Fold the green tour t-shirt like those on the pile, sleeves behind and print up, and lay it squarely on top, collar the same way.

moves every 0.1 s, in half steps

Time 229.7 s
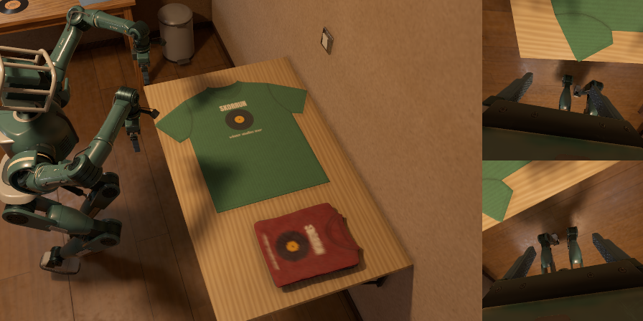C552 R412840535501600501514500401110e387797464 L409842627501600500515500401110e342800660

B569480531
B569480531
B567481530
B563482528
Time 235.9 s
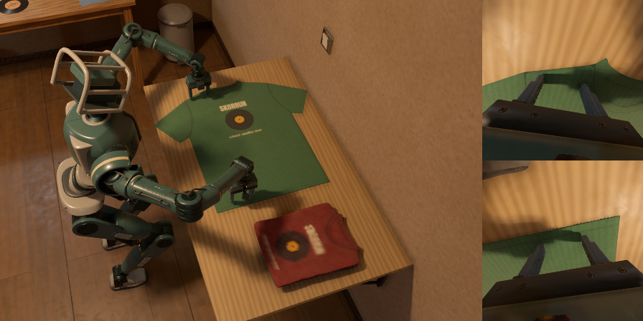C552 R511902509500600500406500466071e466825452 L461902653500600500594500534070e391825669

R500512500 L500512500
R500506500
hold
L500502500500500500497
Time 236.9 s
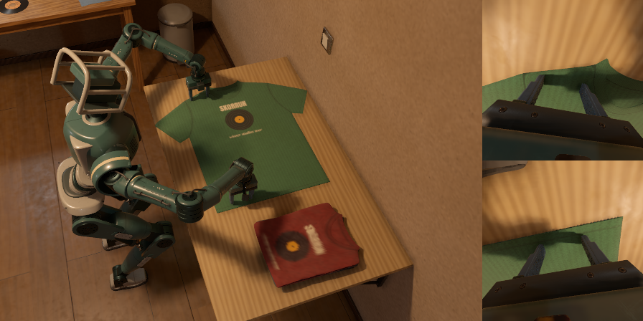C552 R511903509500600500406500466071e466826452 L461903653500600500594499534069e391826669

L500504500
hold
R501500502500500500497
R501500502500500500496
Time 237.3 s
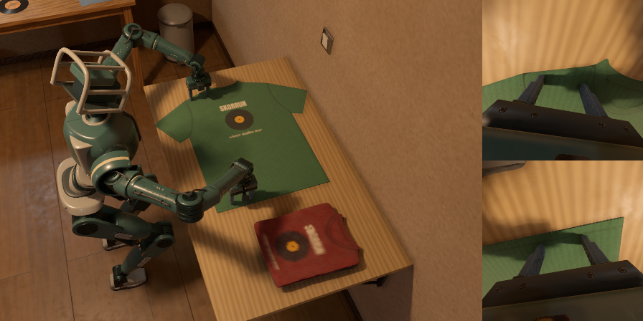C552 R511904509500600500406500466071e466826452 L461903653501600500594499534069e391826669

R502500499500500500490
R502500499500500500503
hold
hold
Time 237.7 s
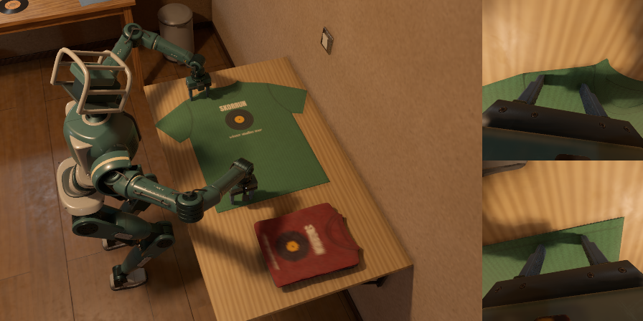C552 R511904509500600500406500466069e466827452 L461903653501600500594499534069e391826669

hold
R500502500
R500504500500500500493 L500504500498500501493
hold
hold
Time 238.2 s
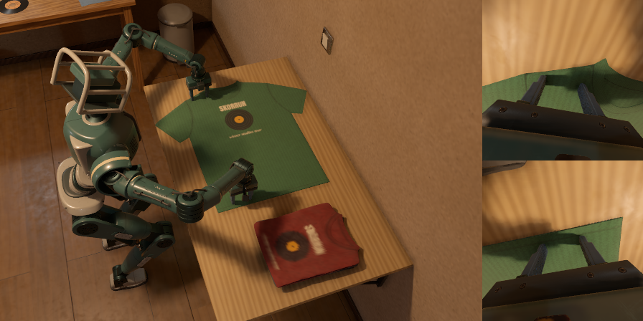C552 R511904510500600500406500466063e467827452 L461903653501600500594499534063e391826669

L498504501501500502500
R500502500500500500495 L498506501501500502495
hold
hold
hold
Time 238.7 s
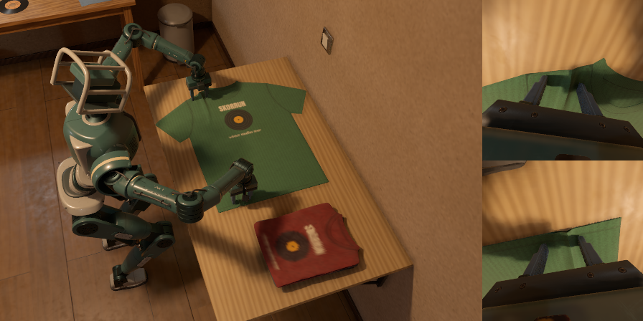C552 R511904509500600501406501466058e466827452 L461903653501600500594499534058e391826669

R500502500498500501493 L498504501501500502493
hold
hold
hold
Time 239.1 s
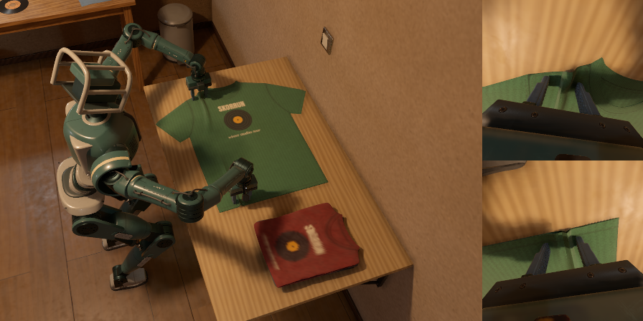C552 R511904509500600500406500466051e467827452 L461903653500600500594500534051e391826669

R500502500500500500495 L500506500500500500494
hold
hold
hold
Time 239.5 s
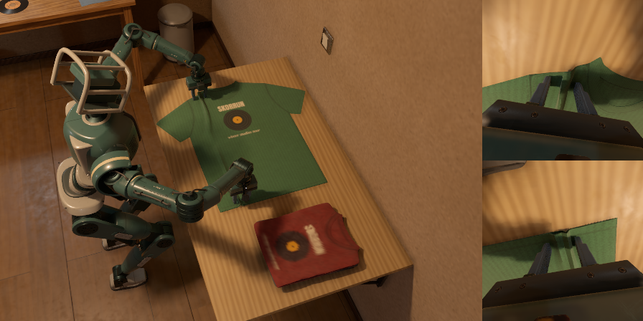C552 R511904509500600500406500466046e467827452 L461903654501600500594499534045e391826669

R500502500501500502493 L498504499499500502494
hold
R500502500500500500500
hold
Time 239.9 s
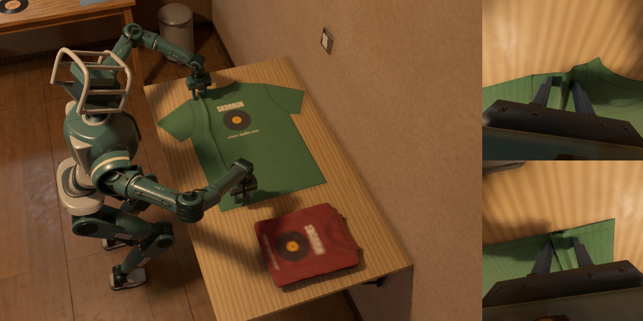C552 R511904510500600500406500466040e467827452 L461903653500600500594500534040e391826669

hold
hold
R500502500500500500495 L500506500500500500494
hold
L498504501
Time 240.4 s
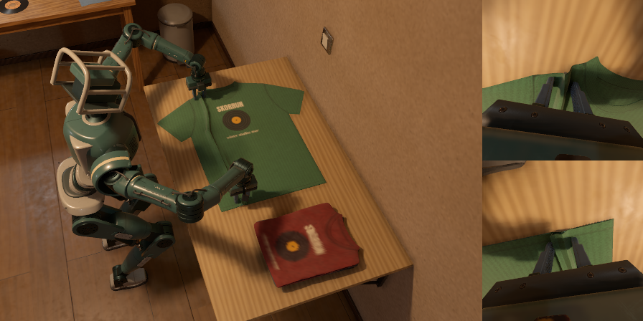C552 R511904509500600500406500466035e467827452 L461903653501600500594499534034e391826669

hold
R500502500500500500493 L498504501501500502494
hold
hold
hold
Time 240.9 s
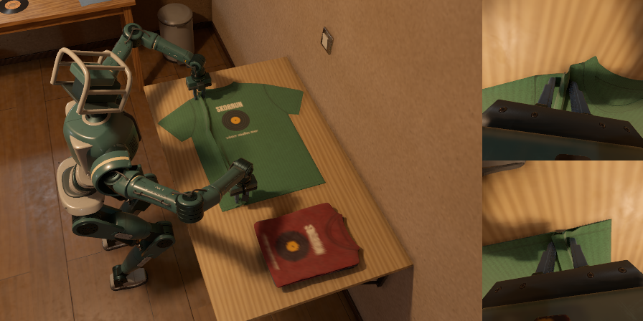C552 R511904509500600500406501466028e466827452 L461903653500600500594499534028e391826669

R500502500498500501494 L498504501500500500494
hold
R500502500500500500500
hold
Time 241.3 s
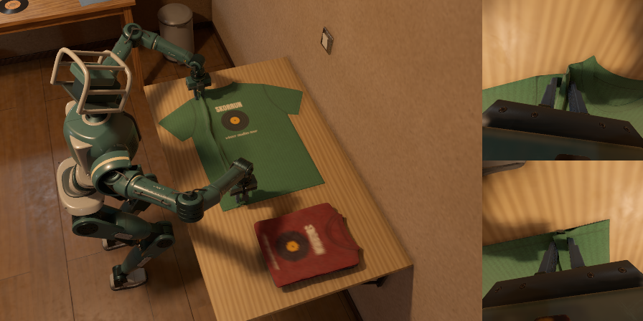C552 R511904509500600500406500466022e467827452 L461903653501600500594499534022e391826669

R502502499500500500494 L500504500499500502494
hold
hold
R500502500
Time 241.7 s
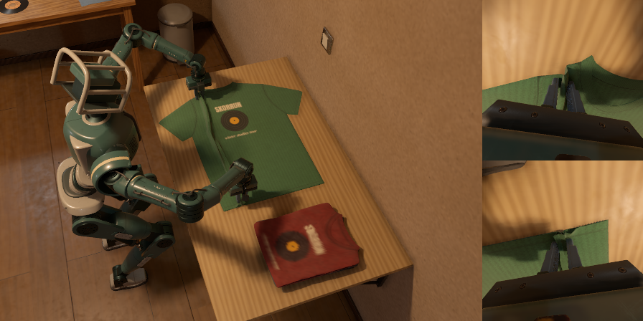C552 R511904509500600500406500466017e467827452 L461903653500600500594500534017e391826669

R500502500500500500494 L500506500500500500494
hold
L498504501
hold
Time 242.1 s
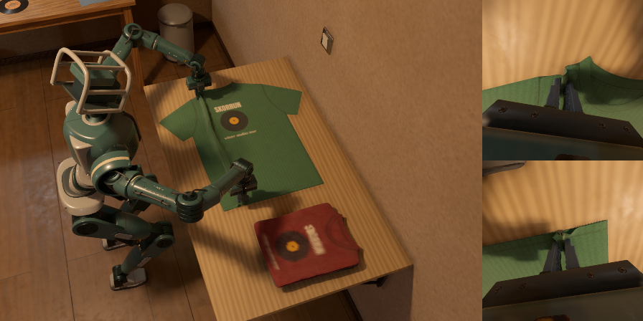C552 R511904509500600500406500466011e467827452 L461903653501600500594500534011e391826669

R500502500500500500497 L498506501501500502496
hold
hold
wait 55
R502498501 L500502500
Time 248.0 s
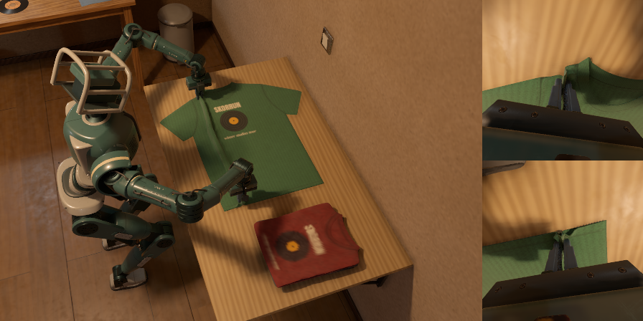C552 R511904509500600500406500466007e466827452 L461903653500600500594500534006e391826669

R502494501 L501496502
R504486501 L503488503
R506476500 L505478503501498498500
R509466502501500498500 L507466504
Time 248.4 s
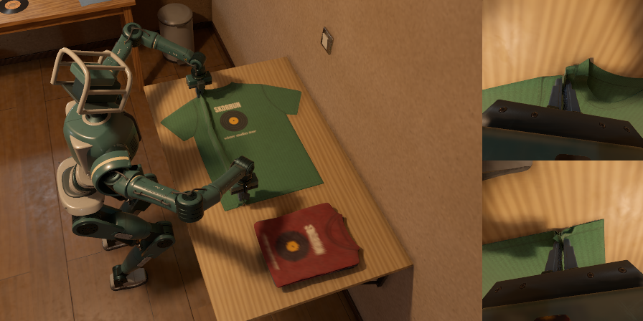C552 R512901510500600500406500466007e466826452 L462900654501600500594499534006e391825669

R511458503 L510458505501500498495
R514450504501500498500 L514448506501500498500
R518444505501500498500 L517444508501500498500
R518440505501500496500e498474509 L517442508501500498500
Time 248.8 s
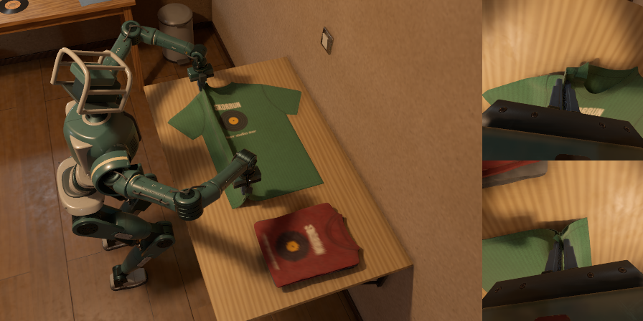C552 R515890511503600501406503466007e466823452 L465889655502600501594497534004e390822668

R520440505e497472511 L519440507501500496500
R521440507501500496500 L519440509501500496500
R523442508 L522442510501500498500
R523440508501500496500 L524442510503500497500
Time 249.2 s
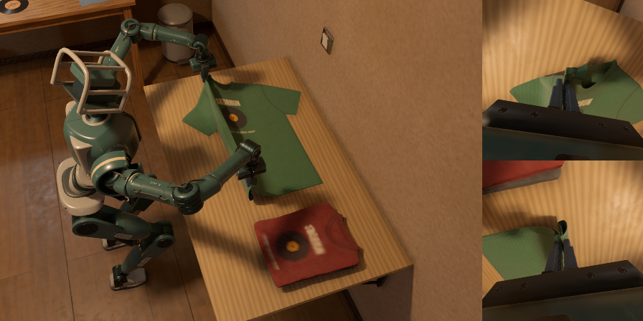C552 R519877512505600502406506466007e465818454 L469876657505600502594495534004e391819667

R525440507501500496500 L524442510503500495500
R525442507501500496500 L524442510
R527442509501500496500 L526442509501500496500e516474483
R527444509 L528444511
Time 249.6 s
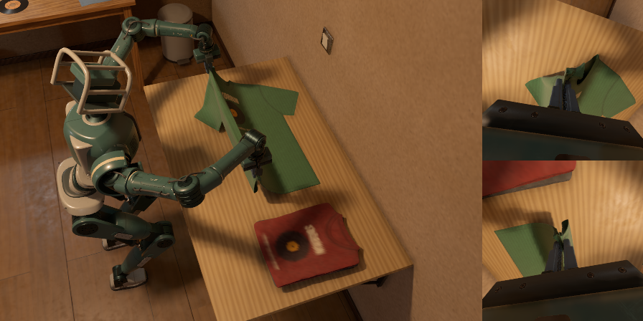C552 R525865514508600503406509466007e466814458 L474864659508600502594492534004e394814664

R527444509501500496500 L528444511503500495500
R530444510503500495500 L531446512503500495500
R531446512503500495500 L531446512503500495500
R532448511502500493500 L532446511503500495500
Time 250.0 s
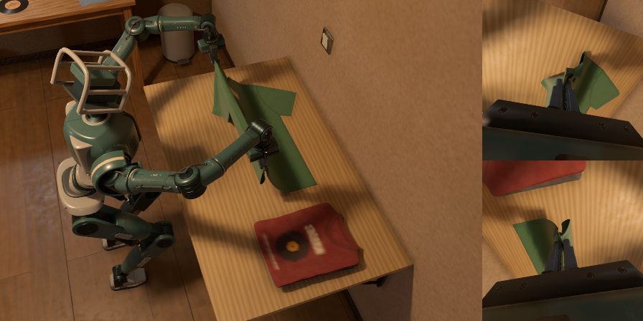C552 R530855516511599504406511467007e467811465 L479854661511599503593489534004e399810659

R534450511502500493500 L532450511504500493500
R532454510500500494500 L531456512
R528462511501500496500 L528462511503500495500
R523470508501500496500 L524470510
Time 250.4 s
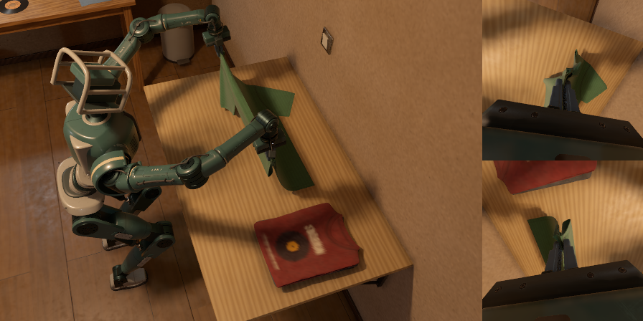C552 R537844518515599505407516467007e468808472 L486844663515599505593484533004e405808654

R518476505 L519478507501500498500
R513484502 L512484505501500498500
R509490504499500498500 L507490504
L504494501501500498500
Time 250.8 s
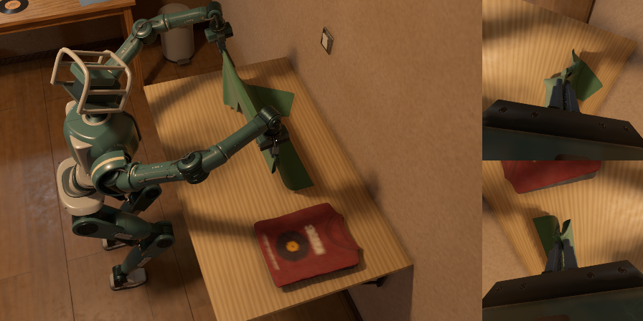C552 R540841519516599506407517467007e469807477 L489841664516599506593483533004e408807651

hold
hold
L499500502
hold
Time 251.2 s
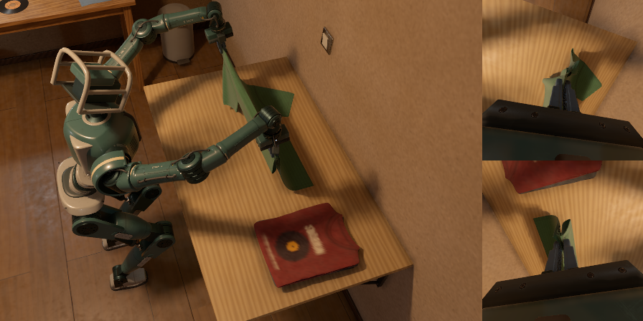C552 R540841519516599505407517467007e469807477 L489841664517598506593482533004e408807651

hold
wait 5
R500504500 L498504501
R500508500 L498508501
R499514498 L498514501
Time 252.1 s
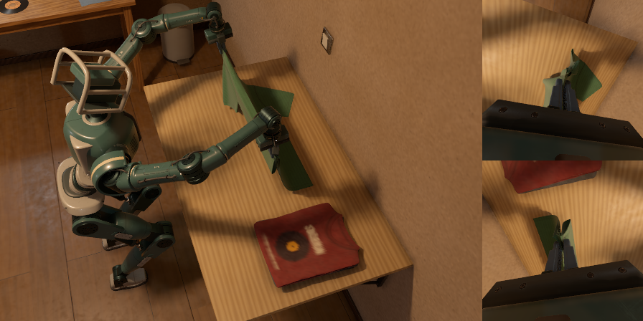C552 R540842519516599506407517467007e469807477 L488842664517598506593482533004e407808652

R498522499 L498520501
R497530497e497504482 L496528499
R493534498 L493532498
R489532497 L488532495
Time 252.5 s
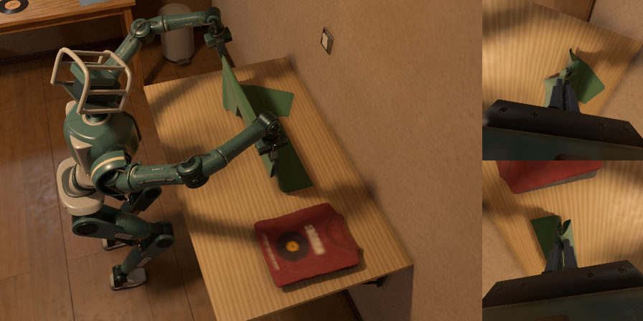C552 R538849519516599505407517467007e469808473 L487848664516598506593482533004e406809654

R484532494 L481530493
R474528489501500498500 L470526490
R463522486 L461522488501500498500
R456520484501500498500 L456520486e450496527
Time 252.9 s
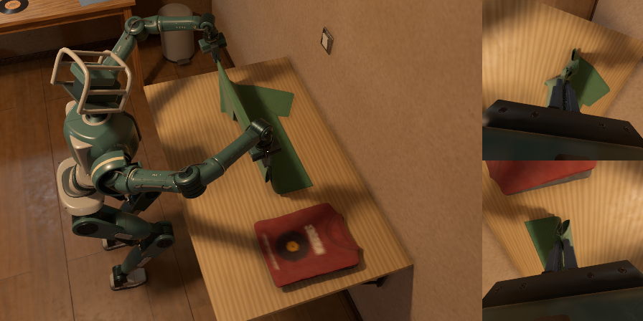C552 R532854517518598506408519467007e467810465 L481853662518598507592481533004e398811660

R456520484 L456520484499500498500
R458524485 L458522485
R461524486499500498500 L461524486499500498500
R463528488 L463528488
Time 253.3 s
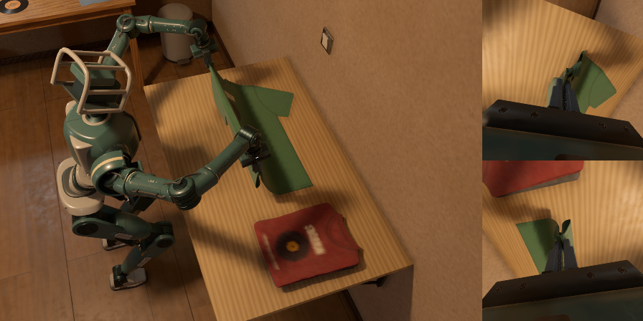C552 R524859514519598506408520467007e463812455 L473858659519598507592480533004e389811665

R465528487 L465528487
R465530487502500499500 L467528487501500498500
R467530487 L466528489
R465530487e481506470 L466530489
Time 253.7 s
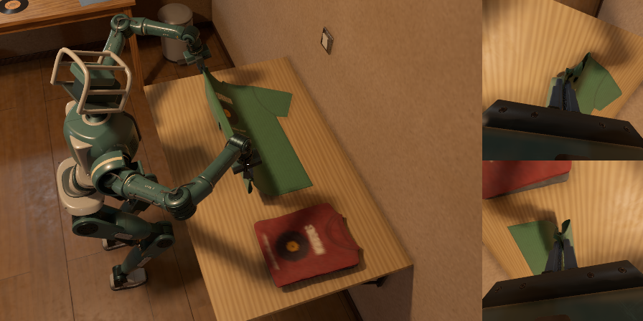C552 R517866511520598507408521467007e460815448 L465864656520598507592479533004e382814668

R466530489499500498500e482508472 L466530489
R466530489e483514471 L465530487499500498500
R467532487e483518470 L465530487501500498500
R467530487501500498500 L468530489
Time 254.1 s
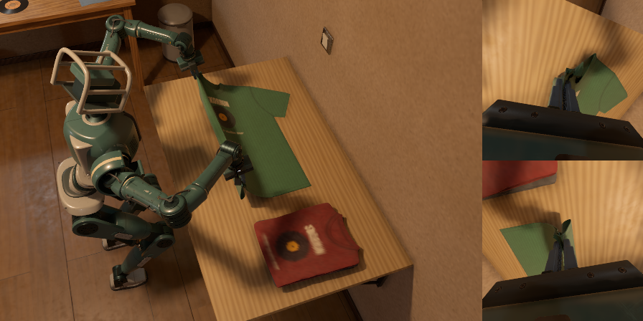C552 R510872508521597507408522467007e456817442 L458871653521597508592477533004e375818671

R465530487 L466530489501500498500
R466530489 L465530487
R468530489499500498500 L465528487
R468530489 L468530489499500498500
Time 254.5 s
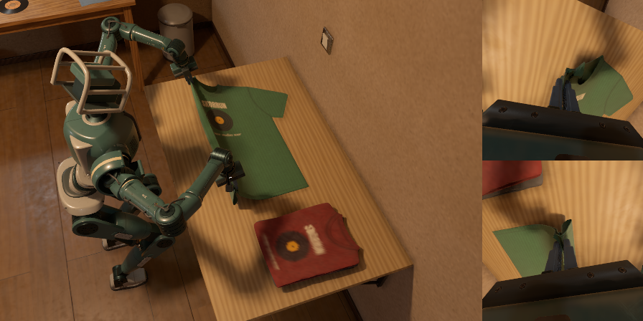C552 R503878506523597508409524467007e453821436 L451877651523597508591476533004e369822673

R465530487501500498500 L465530487
R465530487 L465530487501500498500
R465530487501500498500 L466528489
R465530487 L466528489501500498500
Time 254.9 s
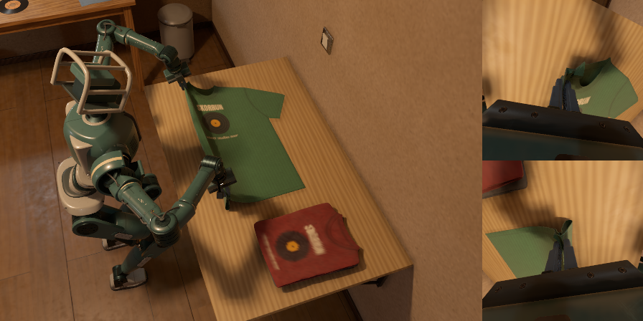C552 R495885503525597509409526467007e449826431 L444884648524597509591474533004e363826674

R465530487 L465528487
R465528487499500498500 L465528487
R465528487 L463528488499500498500
R463528488 L463528488501500498500
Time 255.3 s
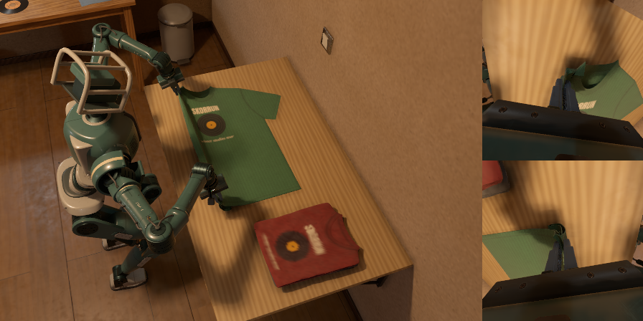C552 R488891500526596509410527467007e444831427 L437890646526596509591473533004e357831675

R465528487502502499500 L465528487
R467530487 L467528487
R468530489499500498500 L467530487499500498500
R470528490 L470528490
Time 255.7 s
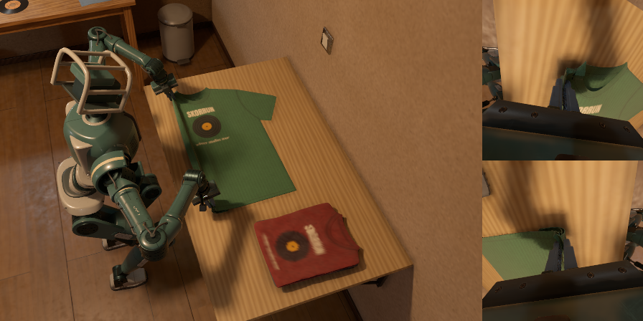C552 R481897498527596509410528467007e439836423 L430896643527596509590472532004e351836675

R474524491499500498500 L473524493
R479520492 L479520493
R484516494 L484516494
R491512496 L488510495
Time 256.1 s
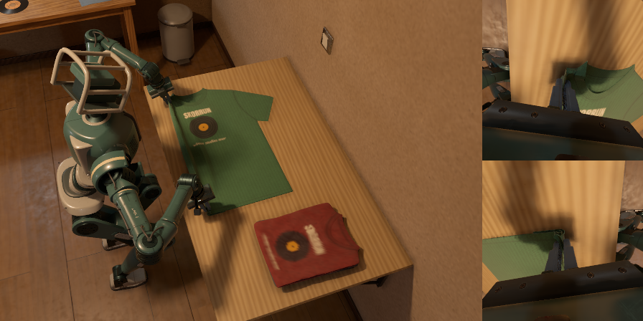C552 R477901496527596509410529467007e436839421 L426900642527596509590472532004e347839674

R493508498 L493506498
L498504499502500499500
hold
L500500500
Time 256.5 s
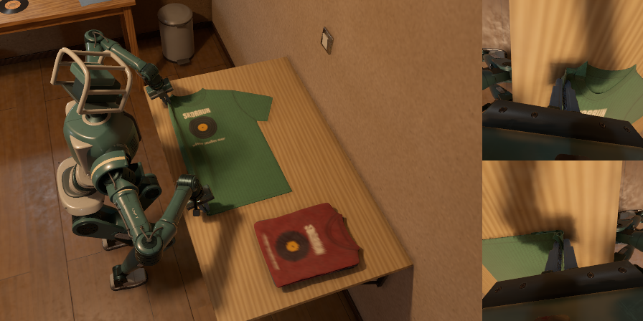C552 R476902496527596509410529467007e435840421 L425900641527596510590471532004e346840674

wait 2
R500500500502500499500
hold
R499500498500500500513 L498498501499500498516
R498498499
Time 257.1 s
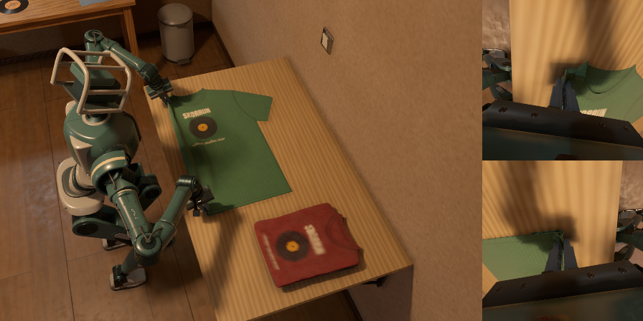C552 R476902496527596510410529468007e435840420 L425900641527596510590471532004e345840674

R498496499500500500525 L498496499500500500526
R498494501 L498494499
R500496500
R500496500 L500496500
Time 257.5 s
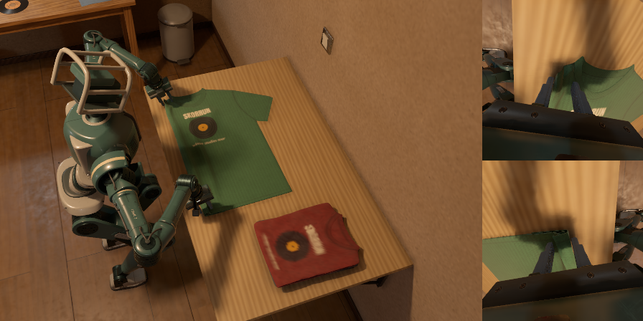C552 R476901496527596510410529468035e434840420 L425899641528596510590471532034e345840674

R500496500 L500496500
hold
hold
hold
R500494500498500501503 L500494500
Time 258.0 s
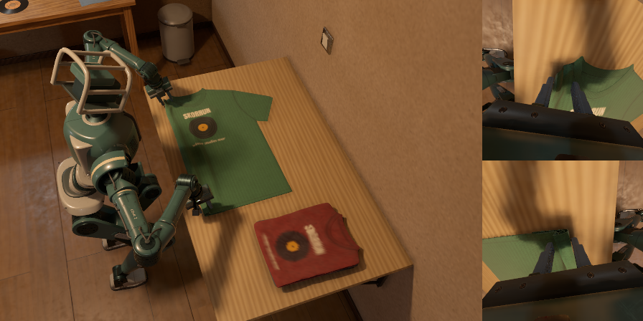C552 R476900496527596510410529468035e434840420 L425899641527596510590471532034e345840674

R500484500499500502506 L500486500499500502506
R500470500499500504500 L500472500497500505500
R500460500498500507506 L502460499496500507512
R502454499495500512500 L502452501497500511500
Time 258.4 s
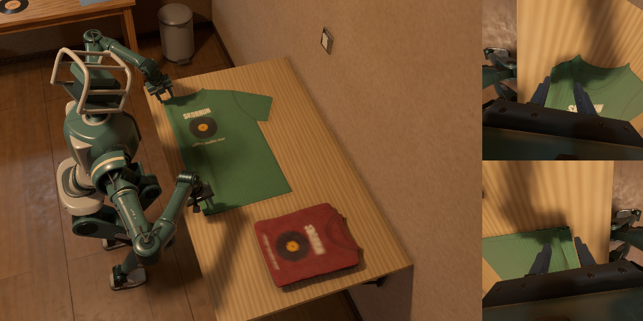C552 R476895496525597509409526467047e435839421 L425893641525597508591474533047e346839674

R509450502495500512507 L507450504498500513507
R523452508497500511500 L523450508497500511500
R542454515496500509507 L544454514496500509508
R562460522496500507500 L563460523496500509500
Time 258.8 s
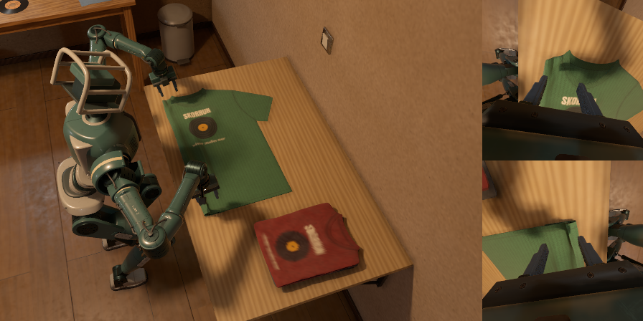C552 R479886497517598506407519467058e442832425 L428884642518598506592481533058e354832675

R577464528498500507507 L577466528498500507507
R586472529498500509500 L585474528498500507500
R586480529498500507500 L586482529498500507500
R584490530498500507500 L583492528498500507500
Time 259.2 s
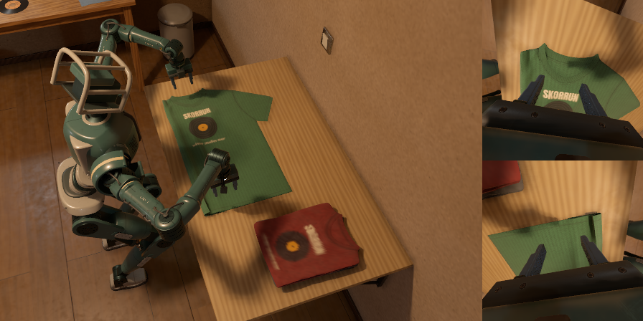C552 R497878504511599504406512467068e454824436 L446877649511599504594489533069e370824674

R577496528498500507500 L574498526498500507500
R576502526497500505500 L574504526497500505500
R574506526499500504503 L574508526497500505500
R574510526499500504500 L574512526499500504500
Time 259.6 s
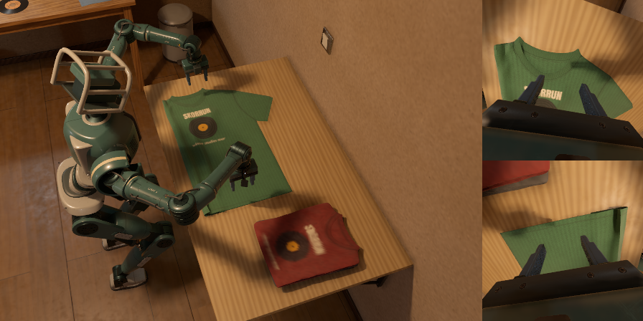C552 R513879510506600502406506466068e463822449 L462877654506600501594494534069e385822670

R572514525499500504500 L572514525499500504500
R570518526497500505500 L569520524499500504500e570500467
R565522523497500505500 L565522523499500504500e567506466
R554520520 L554522520501500504500
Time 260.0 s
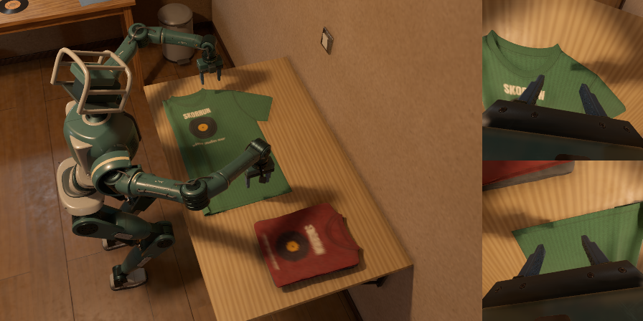C552 R528882515501600501406501466071e471824463 L476881659502600500594498534069e401823663

R542518515499500502500 L542520515
R527514509 L528514511501500502500
R518510505 L517508508
L507504502
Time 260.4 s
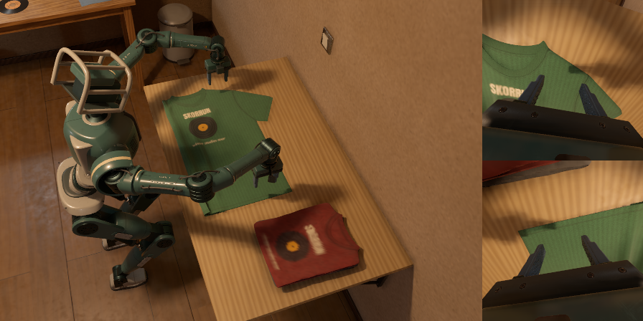C552 R534885518500600500406500466071e474826471 L483884661500600500594500534069e408826659

hold
L500500500
hold
R502502499 L500502500
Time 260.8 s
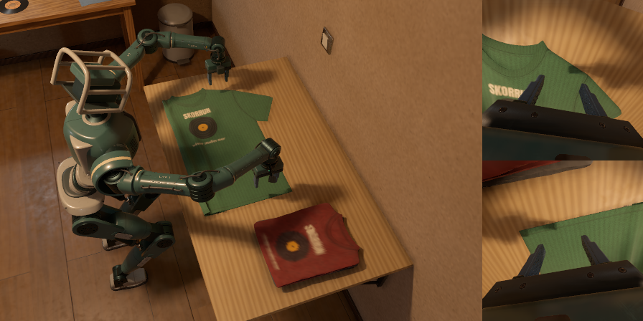C552 R534885518500600500406500466071e474826471 L483884662500600500594500534069e408826659

R500510500 L500510500
R500522500 L498522501
R500538500 L498540501
R500552500 L498554501
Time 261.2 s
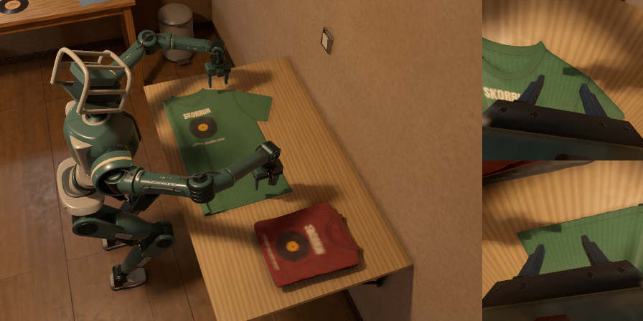C552 R534891518500600500406500466071e475828471 L483890662500600500594500534069e408828659

R500554500 L500556500
R500550500 L499550498
R500540500 L499540498
R500534500e501506504 L498534501
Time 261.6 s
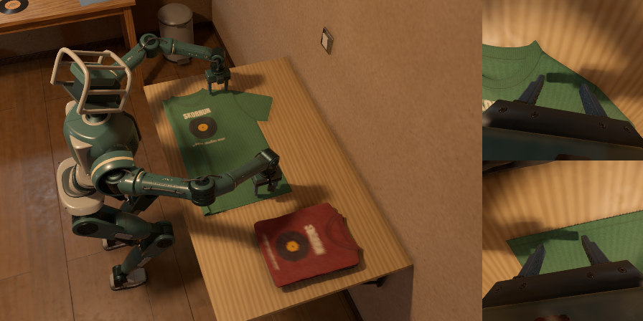C552 R534900518500600500406500466071e476833472 L483899661500600500594500534069e409832660

R500526500e504504507 L500524500
R500518500 L500518500
R500512500 L500510500
R500506500 L500506500
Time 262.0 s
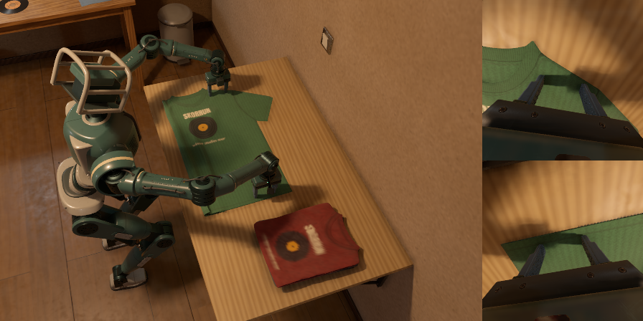C552 R534904518500600500406500466071e476834472 L483903662500600500594500534068e409834660

R500504500500500500497 L500508500
R500504500500500500496
hold
R500502500501500502503
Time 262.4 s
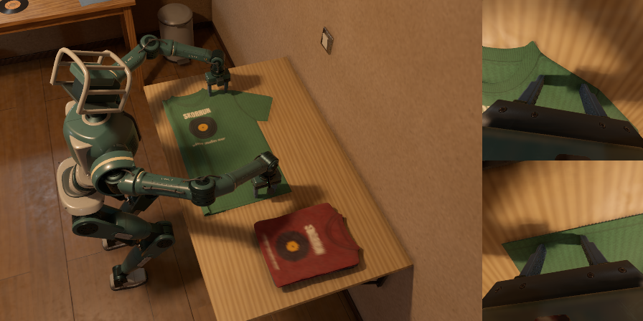C552 R534904518501600500406501466067e476834472 L483903662500600500594500534068e409834660

hold
hold
R502504499498500501500
R502504499498500501494 L500506500498500501496
hold
